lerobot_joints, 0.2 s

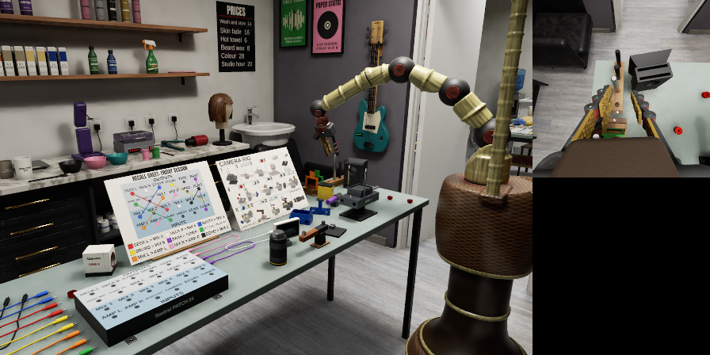R joints -9 43 14 64 -34 69 116, 766 -23 203, -1 -53 -85, -100 2 -1, 37. Torso joints 238. Base. Camera -264 1743 629, 62 -74 -27, -77 -64 -1
{"j1.pos": -9.4, "j2.pos": 43.0, "j3.pos": 14.0, "j4.pos": 63.6, "j5.pos": -33.8, "j6.pos": 69.1, "j7.pos": 116.1, "grip.pos": 28, "t1.pos": 238.2, "forward.pos": 0.0, "left.pos": 0.0, "turn_left.pos": 0.0}

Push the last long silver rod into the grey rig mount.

{"j1.pos": -10.6, "j2.pos": 46.5, "j3.pos": 13.8, "j4.pos": 60.8, "j5.pos": -40.0, "j6.pos": 72.3, "j7.pos": 118.9, "grip.pos": 28, "t1.pos": 238.2, "forward.pos": 0.0, "left.pos": 0.0, "turn_left.pos": 0.0}
